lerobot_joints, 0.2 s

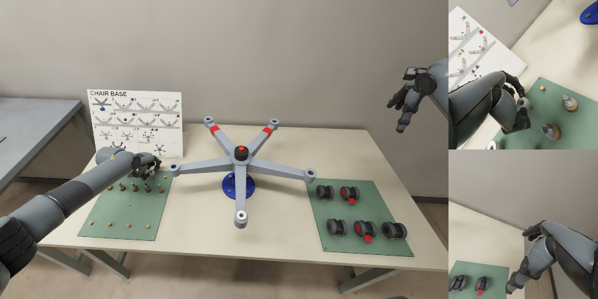R joints -2 69 22 108 50 -87 39, 499 -578 371, 0 -1 -100, 82 -57 0, 96, tips 17 -13 122, 29 106 123, 6 107 125, -18 107 121. L joints 48 37 -62 59 73 -33 -11, 699 197 28, 1 0 -100, -82 57 0, 9, tips 16 -28 107, 25 -62 109, 6 -44 70, -13 -41 62. Torso joints 681. Base. Head -10 46. Camera 130 -14 711, 69 -12 -72, -18 -98 0
{"right_j1.pos": -1.8, "right_j2.pos": 69.5, "right_j3.pos": 22.1, "right_j4.pos": 107.8, "right_j5.pos": 49.9, "right_j6.pos": -86.5, "right_j7.pos": 39.1, "right_grip.pos": 100, "right_thumb_x.pos": 16.9, "right_thumb_y.pos": -12.7, "right_thumb_z.pos": 121.9, "right_index_x.pos": 29.1, "right_index_y.pos": 106.0, "right_index_z.pos": 123.5, "right_middle_x.pos": 5.6, "right_middle_y.pos": 107.0, "right_middle_z.pos": 124.6, "right_ring_x.pos": -18.0, "right_ring_y.pos": 106.8, "right_ring_z.pos": 121.1, "left_j1.pos": 48.0, "left_j2.pos": 37.0, "left_j3.pos": -61.6, "left_j4.pos": 58.8, "left_j5.pos": 72.5, "left_j6.pos": -33.2, "left_j7.pos": -10.5, "left_grip.pos": 9, "left_thumb_x.pos": 16.0, "left_thumb_y.pos": -27.6, "left_thumb_z.pos": 107.5, "left_index_x.pos": 25.3, "left_index_y.pos": -62.0, "left_index_z.pos": 108.9, "left_middle_x.pos": 5.6, "left_middle_y.pos": -43.7, "left_middle_z.pos": 69.7, "left_ring_x.pos": -13.2, "left_ring_y.pos": -40.6, "left_ring_z.pos": 61.6, "t1.pos": 681.1, "forward.pos": 0.0, "left.pos": 0.0, "turn_left.pos": 0.0, "pan.pos": -10.1, "tilt.pos": 45.9}

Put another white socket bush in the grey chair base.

{"right_j1.pos": -1.9, "right_j2.pos": 69.5, "right_j3.pos": 22.2, "right_j4.pos": 107.8, "right_j5.pos": 50.0, "right_j6.pos": -86.6, "right_j7.pos": 39.1, "right_grip.pos": 100, "right_thumb_x.pos": 16.8, "right_thumb_y.pos": -12.7, "right_thumb_z.pos": 121.9, "right_index_x.pos": 29.1, "right_index_y.pos": 105.9, "right_index_z.pos": 123.5, "right_middle_x.pos": 5.6, "right_middle_y.pos": 107.0, "right_middle_z.pos": 124.6, "right_ring_x.pos": -18.0, "right_ring_y.pos": 106.8, "right_ring_z.pos": 121.1, "left_j1.pos": 48.5, "left_j2.pos": 41.1, "left_j3.pos": -63.1, "left_j4.pos": 65.5, "left_j5.pos": 69.3, "left_j6.pos": -34.1, "left_j7.pos": -3.1, "left_grip.pos": 0, "left_thumb_x.pos": 18.3, "left_thumb_y.pos": -32.5, "left_thumb_z.pos": 105.4, "left_index_x.pos": 24.3, "left_index_y.pos": -55.3, "left_index_z.pos": 106.0, "left_middle_x.pos": 5.6, "left_middle_y.pos": -43.6, "left_middle_z.pos": 67.8, "left_ring_x.pos": -13.2, "left_ring_y.pos": -40.6, "left_ring_z.pos": 59.6, "t1.pos": 680.8, "forward.pos": 0.0, "left.pos": 0.0, "turn_left.pos": 0.0, "pan.pos": -10.2, "tilt.pos": 45.9}
